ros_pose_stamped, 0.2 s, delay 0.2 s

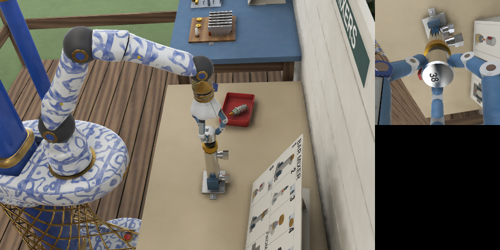R 514 119 254, 2 0 -100, 81 -58 1, 37, tips 0 -26 145, 23 13 145, -23 13 145. Base. Camera 800 -828 1227, -26 68 -68, 96 25 -11
pose: {position: {x: 0.5139, y: 0.1195, z: 0.2536}, orientation: {x: 0.889, y: 0.458, z: 0.007, w: 0.003}}
gripper: {position: 0.0367}
thumb: {thumb_x: 0.0000, thumb_y: -0.0259, thumb_z: 0.1453}
index: {index_x: 0.0230, index_y: 0.0134, index_z: 0.1454}
middle: {middle_x: -0.0231, middle_y: 0.0131, middle_z: 0.1450}
base: {forward: 0.0000, left: 0.0000, turn_left: 0.000}

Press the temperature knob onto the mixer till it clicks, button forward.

pose: {position: {x: 0.5140, y: 0.1191, z: 0.2439}, orientation: {x: 0.889, y: 0.458, z: 0.008, w: 0.003}}
gripper: {position: 0.0218}
thumb: {thumb_x: 0.0000, thumb_y: 0.0000, thumb_z: 0.1324}
index: {index_x: -0.0080, index_y: -0.0065, index_z: 0.1244}
middle: {middle_x: 0.0081, middle_y: -0.0065, middle_z: 0.1250}
base: {forward: 0.0001, left: 0.0001, turn_left: 0.000}
